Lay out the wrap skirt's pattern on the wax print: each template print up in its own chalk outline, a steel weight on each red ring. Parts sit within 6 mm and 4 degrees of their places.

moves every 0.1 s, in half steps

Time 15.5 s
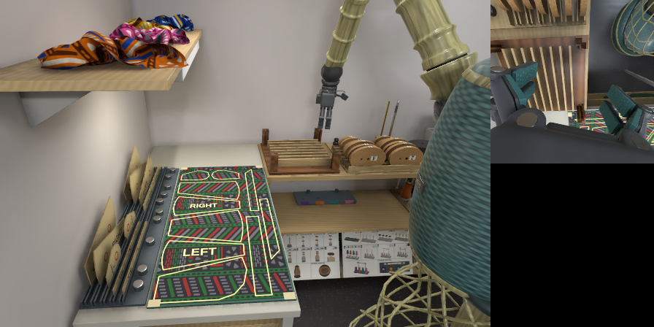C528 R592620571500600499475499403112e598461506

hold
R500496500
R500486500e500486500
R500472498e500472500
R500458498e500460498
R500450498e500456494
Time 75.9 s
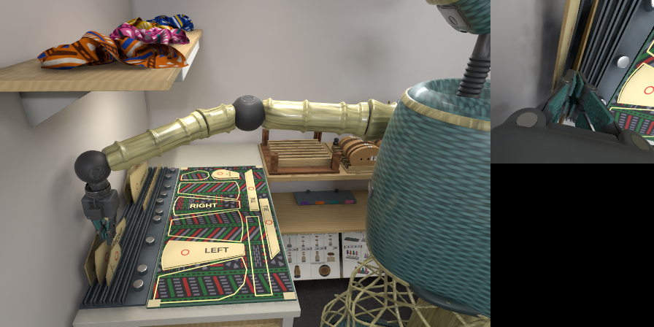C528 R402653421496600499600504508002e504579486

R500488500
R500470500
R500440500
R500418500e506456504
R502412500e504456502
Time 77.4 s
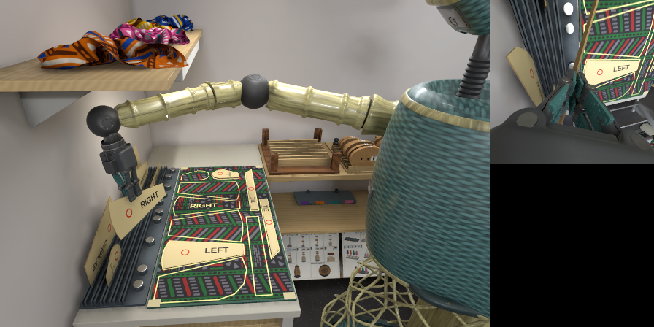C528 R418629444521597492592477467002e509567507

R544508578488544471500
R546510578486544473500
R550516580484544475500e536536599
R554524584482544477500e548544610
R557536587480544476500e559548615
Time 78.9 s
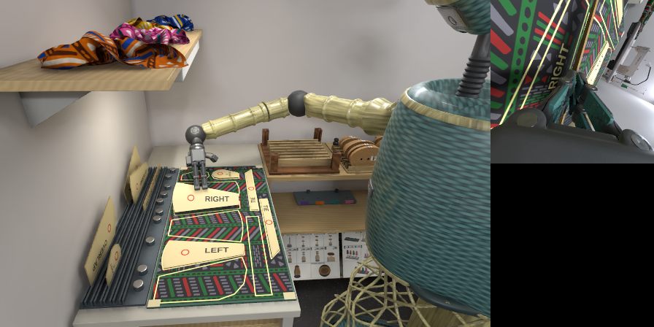C528 R460659500516561423513421440002e562599579

hold
R500502498
hold
hold
R500500498
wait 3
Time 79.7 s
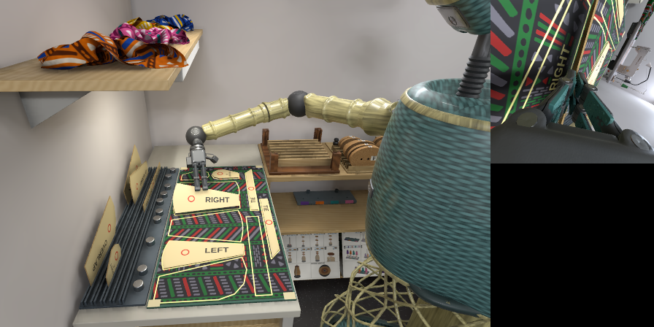C528 R460660500516561423513421440002e562599579

R500504496502502500500
R501510492
R500508494
R500504498500500502514
R500502500
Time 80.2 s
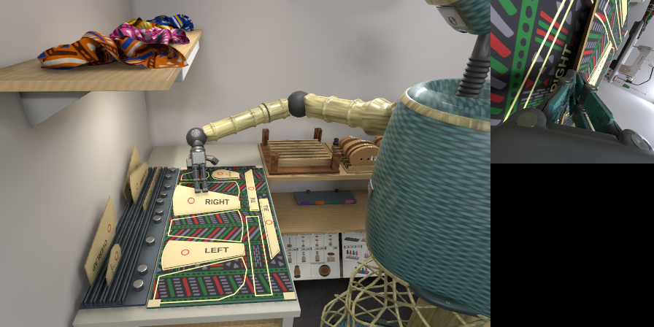C528 R460662499515562423513422439009e562599579

hold
hold
R500500500
R500508506
R497518514
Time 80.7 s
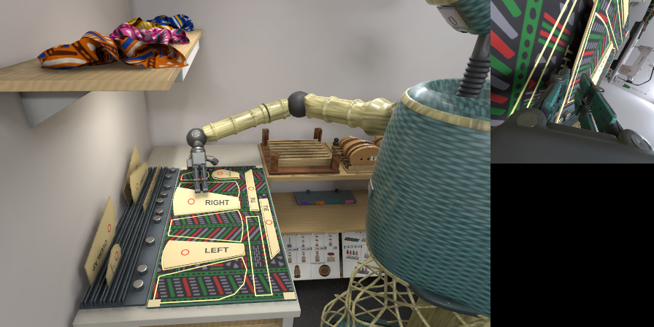C528 R460663500515562423513422439020e562600579

R495528518e496518496
R494532520e498520496
R496524530e498512498
R493508542e500504500
R493494544e502498502
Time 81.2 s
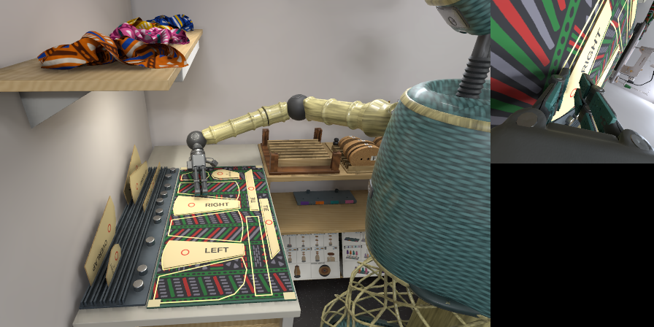C528 R458668508515562423513421440020e562603578

R491486537e502494502
R494478524
R497474512
R498478504
R494484500504496500492
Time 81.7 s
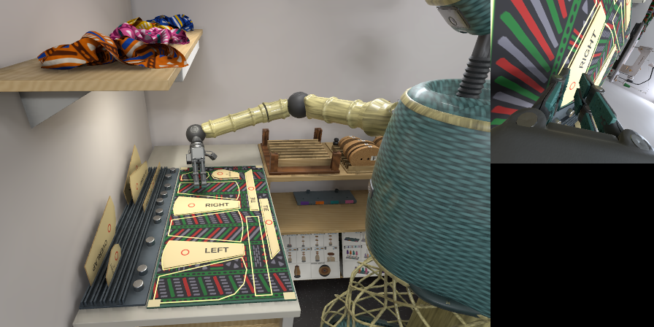C528 R456663513515562423513422439020e563600579

R482478499508486501500
R468466500514478503500
R450458498521466508500
R438452499527456510500e407456427
R430450497531450514500e402450414
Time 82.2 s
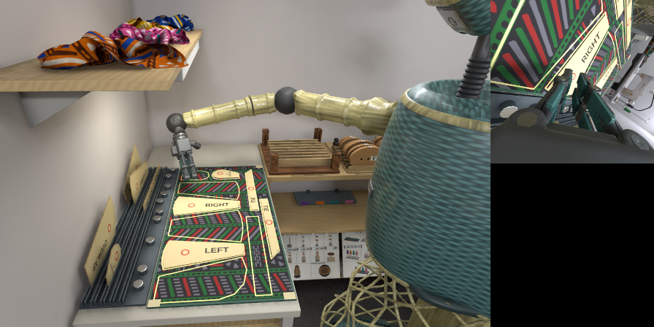C528 R444653514531575442536434434012e547592568

R428450496531448518500e409448411
R430450499529448520500e420448414
R432452497526448522500
R430452497524448526500
R432454499522448528500
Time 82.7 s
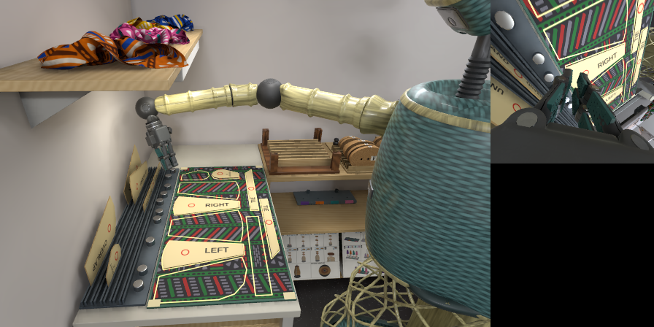C528 R426641514532592477576460449012e527579546

R434460501520448530500
R436468501518448531500e477470462
R434480503513448533500e486482475
R436492503509450533500e493488485
R435498505506454533500e495496492
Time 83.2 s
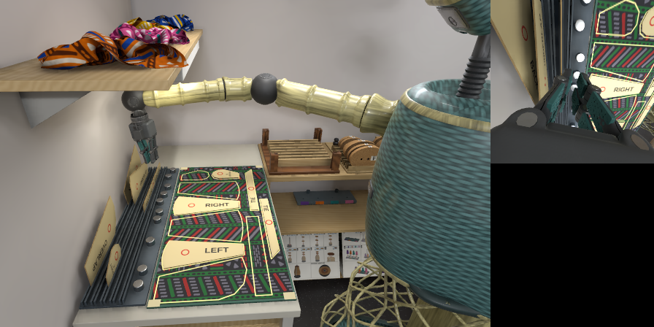C528 R408635514510599499599490488012e521572535

R435498505504460528500e489502485
R440500503502472520500
R450500500501482514500
R466502501
R482500503
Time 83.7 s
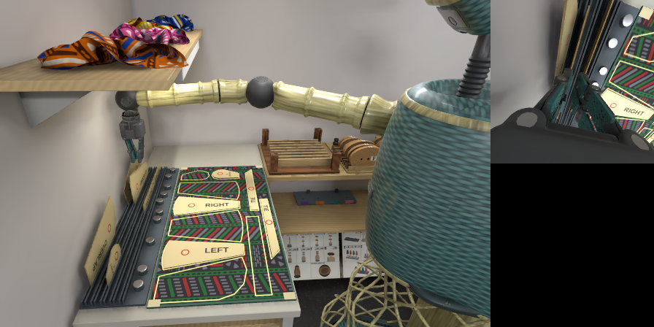C528 R396634515498600500600502507012e516573528

R490500501
R494500500
R496500498
hold
R500500498500498500500
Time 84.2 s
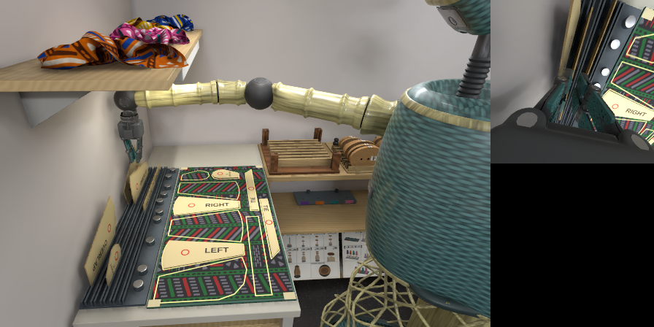C528 R394635515497600500600503507012e515574525

hold
hold
R500498500
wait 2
R502514498
R502532496500502500500
R502546498
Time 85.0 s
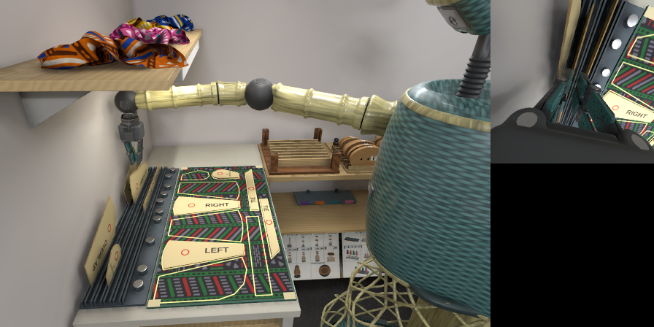C528 R394638515497600500600503508012e515575525

R500548500
R502542500e498526502
R502528498e496522500
R500516500500500498500
R500506500500500498488
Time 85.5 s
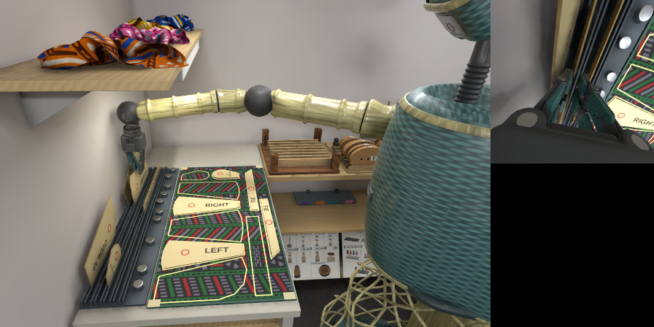C528 R394648515498600500600502507012e515581525

R500500498
hold
hold
R500500498500500500500
R500488498
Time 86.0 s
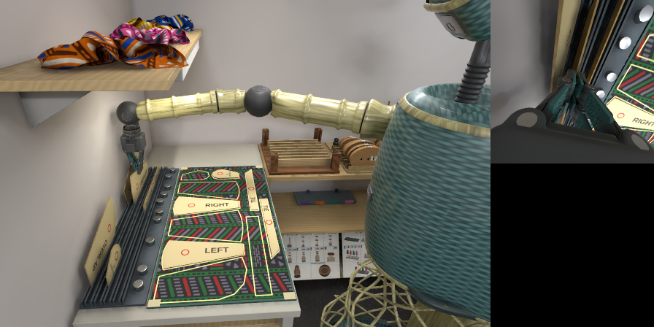C528 R394648515498600500600502508002e515581525

R500472498
R502448500
R502434500
R508440503e509472515
R518462503500498498500
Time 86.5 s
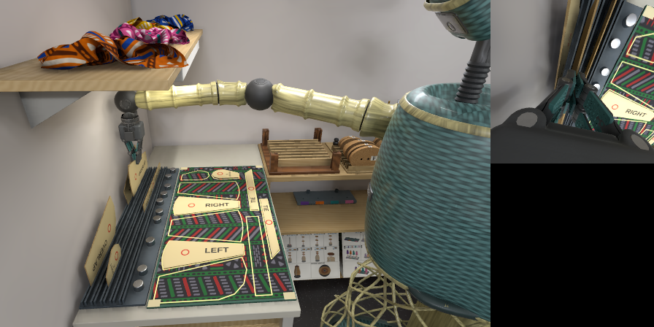C528 R395635515498600500600502508002e516574526

R531484510500490494500
R541498513501482488500
R545498512501470482500
R547498510504460476500
R548500506508454475500e496498496
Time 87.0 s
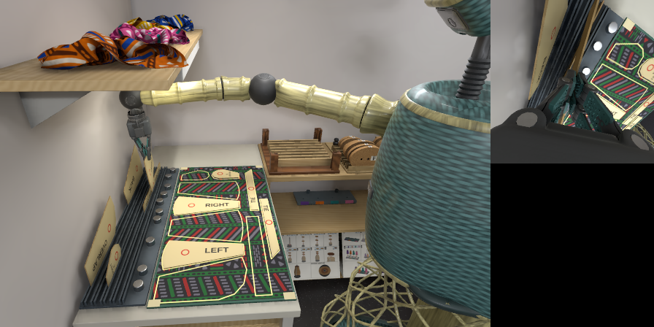C528 R406633518510599503595490529002e519571532

R550502502512454473500e498498496
R554506498514452473500
R557506494516450475500
R559506491518452477500
R563510487520452477500e511458509
